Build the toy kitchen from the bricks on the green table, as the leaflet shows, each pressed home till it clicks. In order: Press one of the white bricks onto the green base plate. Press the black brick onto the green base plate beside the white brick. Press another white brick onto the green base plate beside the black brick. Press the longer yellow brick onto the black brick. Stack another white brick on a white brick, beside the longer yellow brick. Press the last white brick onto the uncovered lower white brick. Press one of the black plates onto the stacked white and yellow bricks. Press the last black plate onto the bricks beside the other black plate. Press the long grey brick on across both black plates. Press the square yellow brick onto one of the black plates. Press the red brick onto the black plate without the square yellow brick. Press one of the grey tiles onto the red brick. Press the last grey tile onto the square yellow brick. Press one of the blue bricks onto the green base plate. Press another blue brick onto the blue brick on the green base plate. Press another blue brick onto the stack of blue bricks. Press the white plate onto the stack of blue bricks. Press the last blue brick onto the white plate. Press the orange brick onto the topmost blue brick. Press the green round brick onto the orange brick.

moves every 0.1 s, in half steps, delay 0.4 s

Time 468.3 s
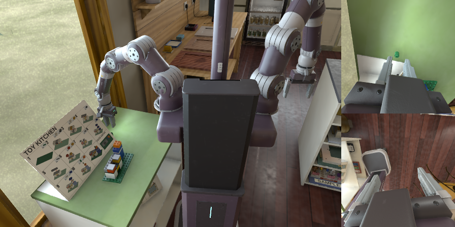C536 R641660492501600500599499488094e612544470 L399712521499600500593501464048e435600497

hold
hold
L506512509
L510528517
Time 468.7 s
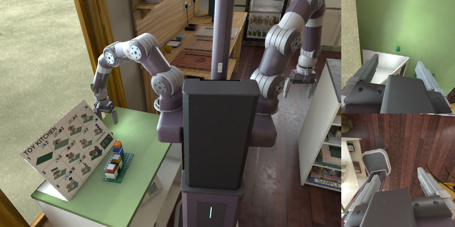C536 R641660492501600500599499488094e612544470 L397707519500600500593500464094e434596495

L503554510
L497572498500500500460
L497566488500500500460
L496544485502500501460
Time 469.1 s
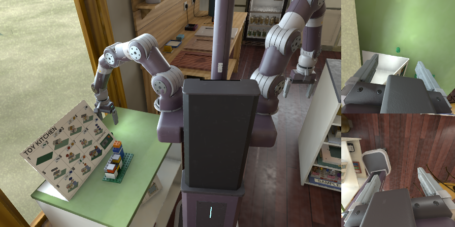C536 R641660492500600500599500488094e612544470 L398710521500600500593500464094e434598496

L500522487502500501473
hold
hold
hold
